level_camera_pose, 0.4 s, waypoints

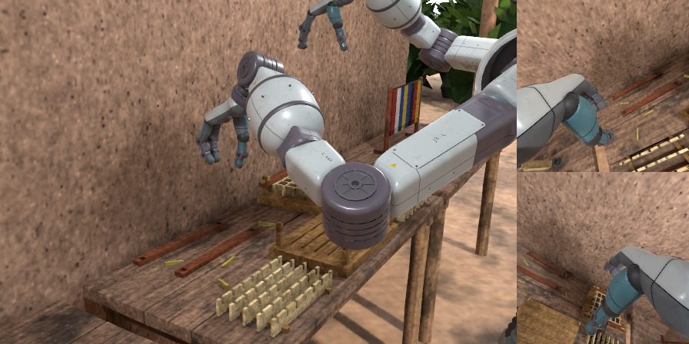R 197 134 1754, 0 100 0, -83 0 56, 119, tips 21 -14 152, 30 130 154, 6 130 155. L -80 381 1343, 0 100 -1, 83 0 -56, 55, tips 21 -20 153, 30 -95 155, 6 -95 154. Base. Camera 754, 0 30 95, 100 0 0
R549534688500600500417500556119t500500500i500500500m500500500 L480595586500600499583500444055t500500500i500500500m500500500 B500500500

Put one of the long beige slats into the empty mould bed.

R549533689 L485624583500600499583500444027t500486500i500515500m500514500
